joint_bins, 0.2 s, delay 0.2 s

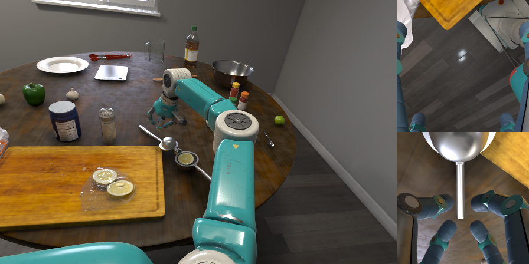R joints 90 50 -77 54 -78 72 126, 666 -288 1006, 28 19 -94, 21 94 25, 28, tips 0 -21 122, 20 0 122, 0 20 122, -19 0 122. L joints 116 65 -66 106 -53 106 -16, 351 188 1210, 0 0 -100, 0 -100 0, 126, tips 0 73 123, 73 0 123, 0 -73 123, -73 0 123. Torso joints 420. Camera -46 -190 1487, 77 -28 -57, -25 -96 13

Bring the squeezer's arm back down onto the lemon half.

123 120 128 118 128 123 124 64 128 128 128 128 128 128 128 128 128 128 128 128 128 128 128 128 128 128 128 255 128 128 128 128 128 128 128 128 128 128 128 128 128
